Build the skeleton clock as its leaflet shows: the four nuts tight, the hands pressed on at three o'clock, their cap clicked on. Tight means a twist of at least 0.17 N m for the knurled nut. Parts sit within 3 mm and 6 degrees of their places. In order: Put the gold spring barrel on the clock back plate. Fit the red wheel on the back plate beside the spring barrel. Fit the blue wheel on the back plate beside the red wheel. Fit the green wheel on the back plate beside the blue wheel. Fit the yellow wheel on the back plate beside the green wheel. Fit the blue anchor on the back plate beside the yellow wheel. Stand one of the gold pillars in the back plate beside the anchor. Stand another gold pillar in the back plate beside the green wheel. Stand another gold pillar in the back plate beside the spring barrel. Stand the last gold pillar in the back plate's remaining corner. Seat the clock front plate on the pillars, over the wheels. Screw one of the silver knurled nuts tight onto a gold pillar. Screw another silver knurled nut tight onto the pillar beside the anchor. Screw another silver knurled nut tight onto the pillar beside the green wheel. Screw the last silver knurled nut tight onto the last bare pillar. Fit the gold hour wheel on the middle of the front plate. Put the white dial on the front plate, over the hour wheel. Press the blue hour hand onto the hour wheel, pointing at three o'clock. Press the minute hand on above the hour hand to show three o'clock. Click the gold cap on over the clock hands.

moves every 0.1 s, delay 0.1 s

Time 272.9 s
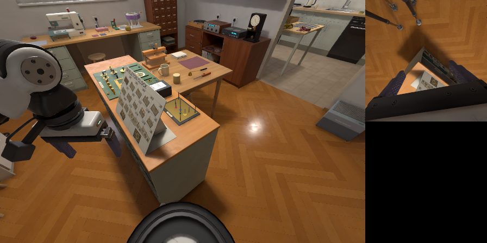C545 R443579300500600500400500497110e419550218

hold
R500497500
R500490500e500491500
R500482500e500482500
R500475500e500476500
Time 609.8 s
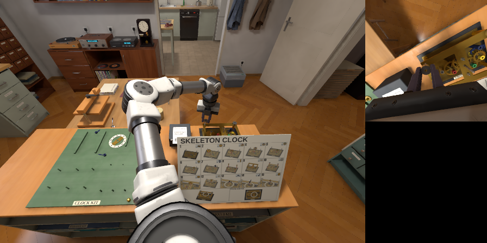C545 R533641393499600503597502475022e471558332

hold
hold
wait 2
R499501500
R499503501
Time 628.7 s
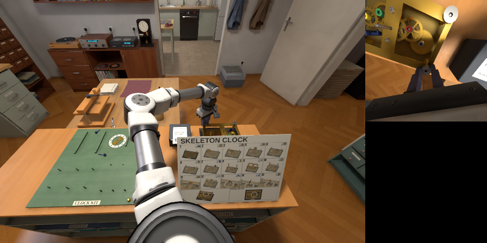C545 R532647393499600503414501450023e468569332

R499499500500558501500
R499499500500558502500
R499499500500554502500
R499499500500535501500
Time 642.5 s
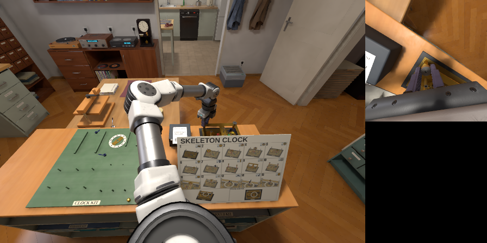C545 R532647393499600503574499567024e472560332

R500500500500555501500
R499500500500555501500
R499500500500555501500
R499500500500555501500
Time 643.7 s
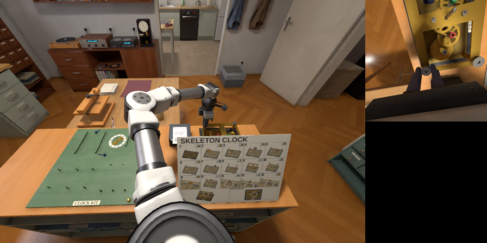C545 R532647393499600503496503400024e468568332

R499500501500553501500
R499500501500542501500
R499500501500531501500
R499499501500526501500
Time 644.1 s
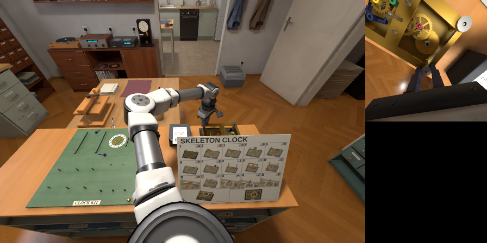C545 R532647393500600503431502427024e467570332

R499499501500523501500
R499499501500515501500
hold
hold
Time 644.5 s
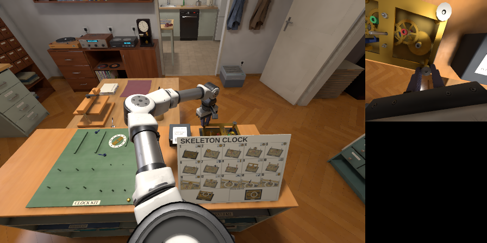C545 R532647393500600502412501453024e467570332

hold
R499499501501512501500
R499499501501525501500
R499499501500532501500
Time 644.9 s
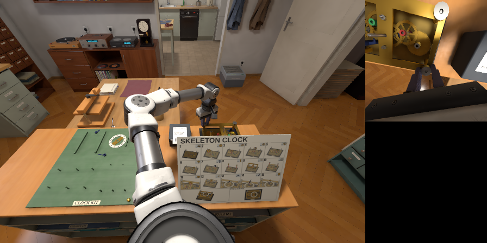C545 R532647393499600503407500463024e467570332

R499499501500532501500
R499499501500532501500
R500500500500496500500
hold
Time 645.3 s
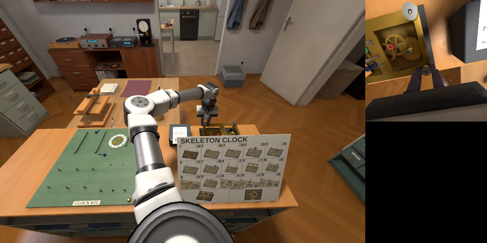C545 R532647393500600503400500502024e467571332

hold
hold
hold
R500500500500510500500
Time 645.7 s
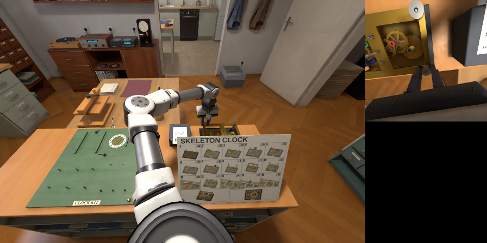C545 R532647393500600503401500488023e467571332

R500500500500520500500
R500500500500525500500
R500500500500523501500
R500500500500516501500
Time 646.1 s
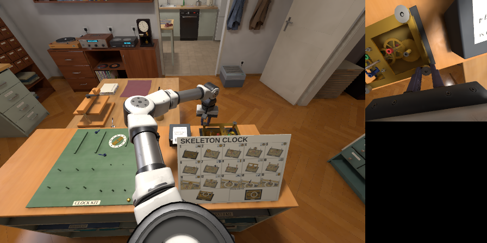C545 R532647393500600503401499513024e467571332

hold
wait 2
R500500500500501500510
hold
hold
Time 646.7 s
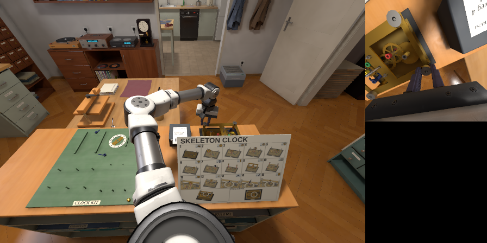C545 R532647393499600503402499522024e467572332

hold
hold
hold
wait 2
R499486500500499500500
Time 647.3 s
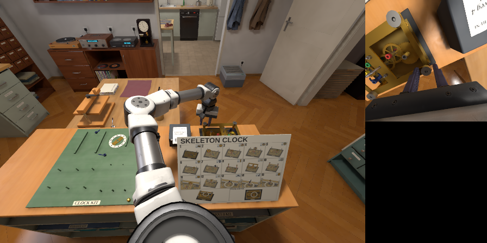C545 R532647393499600503403499523034e467572332

R496474499500497500500
R481469496500494500500
R464475493499490500500
R451486492499488499500
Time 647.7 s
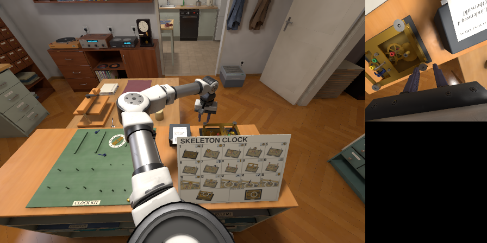C545 R527638392499600503401498517034e464567331

R446497492499487499500
R443504491500487500500
R443506491500487500500
R443505491499487500500
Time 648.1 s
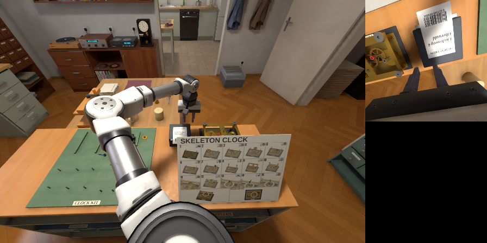C545 R505637388500600502400500498034e448564321

R443505492499487500500
R443505492499488500500
R443505492499488500500
R443505492499487500500
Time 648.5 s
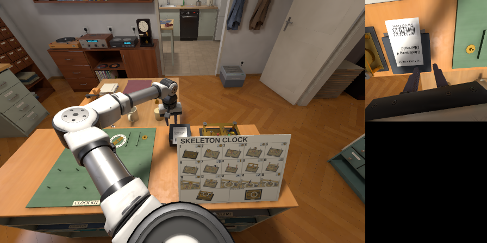C545 R481639385500600501402500480034e436564310

R443505492500487500500
R443505491500487500500
R445506492499488500500
R451512493499488500500
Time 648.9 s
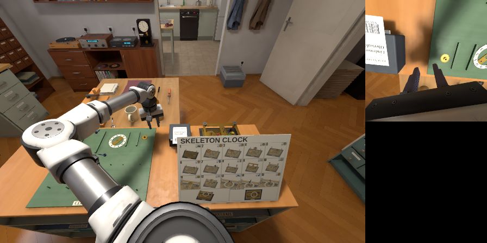C545 R457641381500600501407500462034e426565299

R460518494500489500500
R475521496500492500500
R488520498500495500500
R497514500500497500500
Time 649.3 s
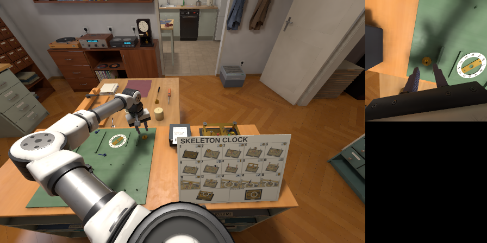C545 R443648379500600500413500450034e422569294

R499507500
hold
hold
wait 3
R501511501500500501491
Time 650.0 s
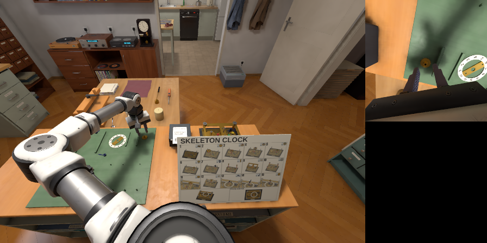C545 R443651379500600500414500449034e422570294

R502522501
R502525501
R500518501
R499510500
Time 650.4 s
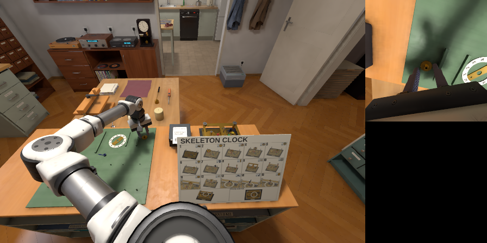C545 R443657379500600500414500449033e423574295

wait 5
R500500500500500500475
hold
hold
hold
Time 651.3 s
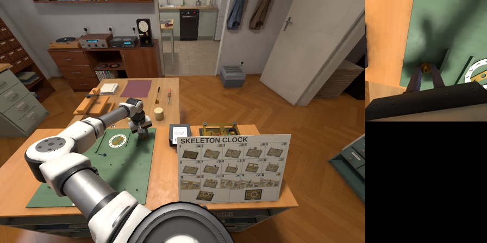C545 R443660379499600500414500449025e423575295

hold
hold
hold
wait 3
R501486500
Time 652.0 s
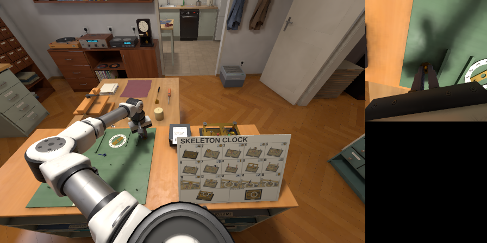C545 R443660379499600500414500449011e423575295

R503472500
R512460500
R525459499500499500500
R540465500
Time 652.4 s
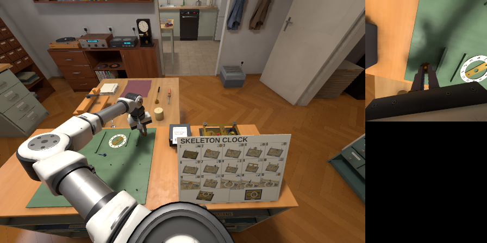C545 R446648379500600501414500449011e423567295

R550476500500499500500
R555486499500499500500
R557492499
R558494500500499500500
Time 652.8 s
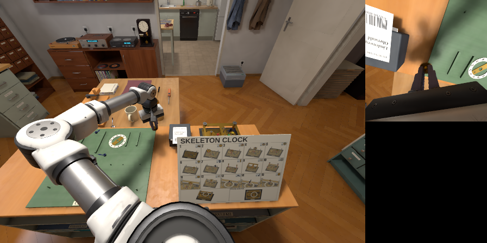C545 R464639379499600501415500447011e426563299

R558495500499498500500
R557495500
R557495499500499499500
R558494499
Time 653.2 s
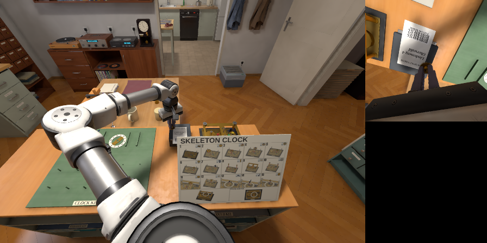C545 R488637379499600500416499445011e435561309

R558494500501499500500
R558494500500499500500
R557494500500499500500
R557494500500499500500
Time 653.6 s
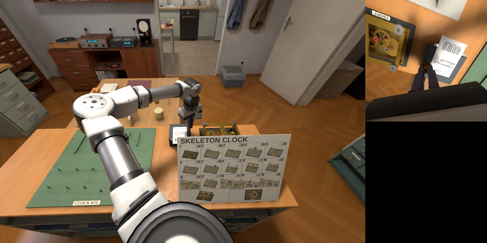C545 R512635379499600501417500444011e447560319

R557494500
R558495500500499500500
R557495500500498500500
R553496500
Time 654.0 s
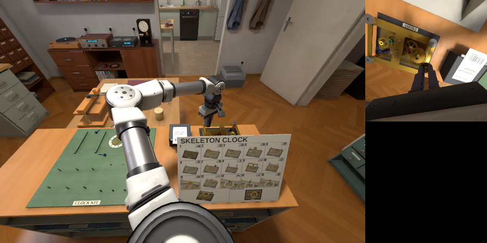C545 R536632379499600501418500443011e463559329

R546499500
R532505500
R518511500
R508510500501499499500
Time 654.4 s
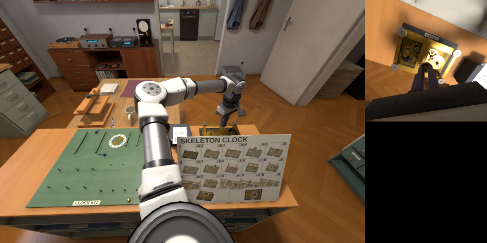C545 R555632379499600501419500442011e478561334

R503505500
R501501500
hold
hold
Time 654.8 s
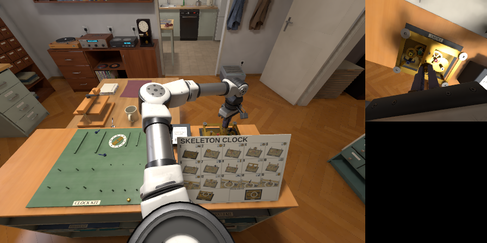C545 R557635379500600502419501441011e479562335

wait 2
R500501500
R501503500
R502505500
R501506500
R500506500
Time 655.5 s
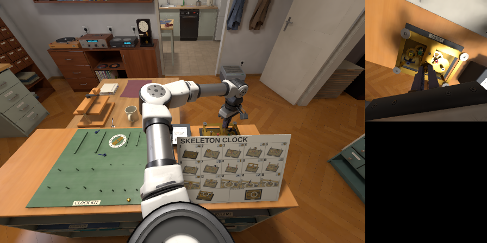C545 R558636379500600502419501441011e480563335

R500506500
R500506500
R500506500
R500506500
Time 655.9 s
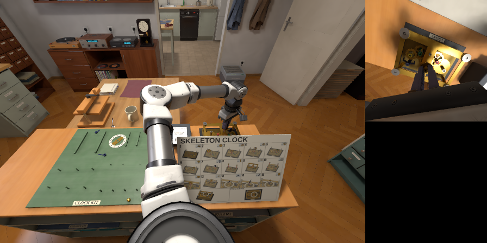C545 R558639380500600502419501441011e480564335

R500506500
R501506500
R501506500
R500506500
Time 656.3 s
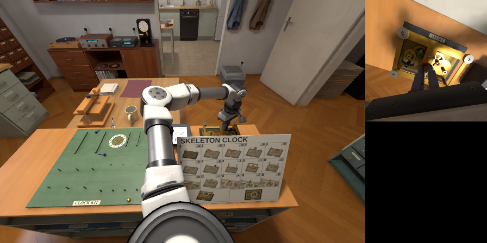C545 R558641380500600501419501441011e480565336

R500506500
R500506500
R500506500
R500506500
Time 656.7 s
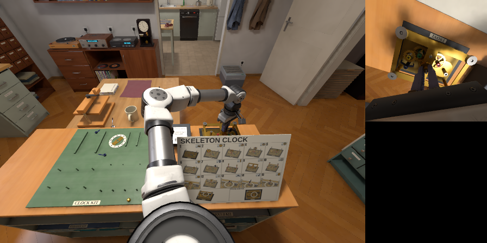C545 R558644380500600502419501441010e480567336

R500506500499500500500
R500506500
R500505500
hold
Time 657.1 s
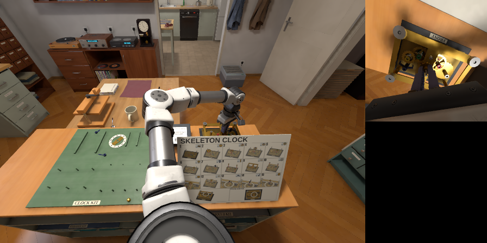C545 R558646380500600501419500441010e481568336

R500501500
hold
hold
R500501500500500500511
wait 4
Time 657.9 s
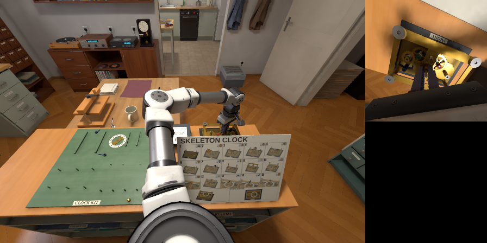C545 R558647380500600501419500441016e481569336

hold
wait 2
R500486500500499500500
R500471500500497500500
R500456500500491500500
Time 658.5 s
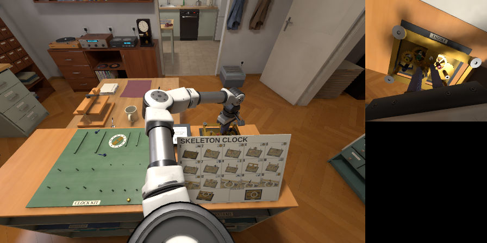C545 R558645380500600501419500441021e481568336

R497450499500486500500
R483454499500483500500
R467466498500482501500
R453485498499481500500e464483484
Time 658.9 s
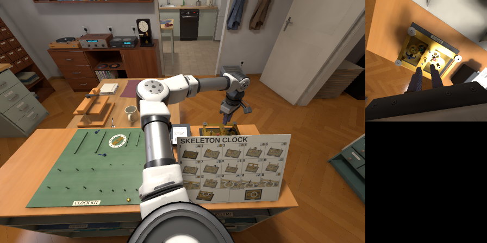C545 R555626379500600501431501428021e477557334

R446500497499482500500
R442508498500482500500
R442509498500482500500
R442509498500481500500
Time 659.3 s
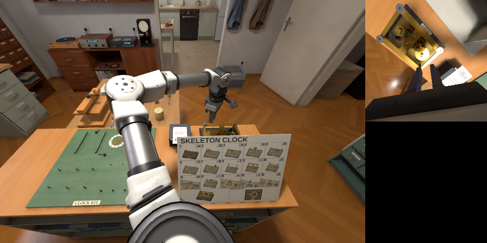C545 R534624378500600501452501412021e461552326

R443510497499481500500
R443510497499482501500
R443510497499482500500
R443509498500482500500
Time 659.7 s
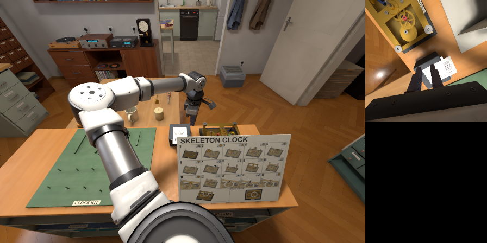C545 R510628377500600500477500403021e446552316

R443509498500482500500
R443509498500482500500
R443510498500482500500
R443510497500482500500
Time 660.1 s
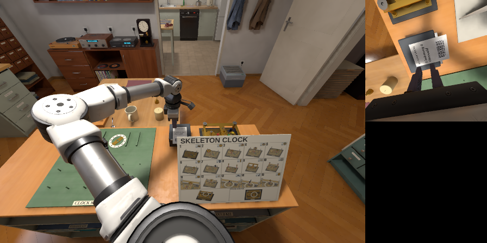C545 R486631376500600500503500400021e434553305

R443509497499481500500
R442509498499481500500
R442509498500482501500
R443509498500482501500
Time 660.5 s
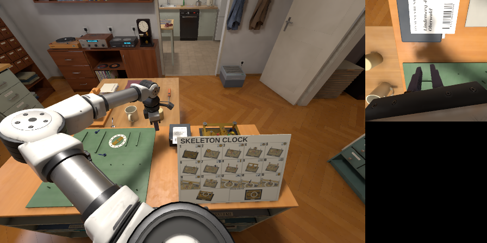C545 R459636375501600500532499405021e424555293

R443509498500482500500
R443510498500482500500
R443510498500482500500
R443510498500481500500
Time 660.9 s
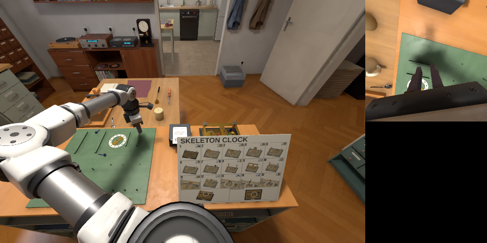C545 R438639374500600500553500415021e421558288

R443510498500482500500
R447510498500483501500
R454510498500485501500
R468512499500488501500
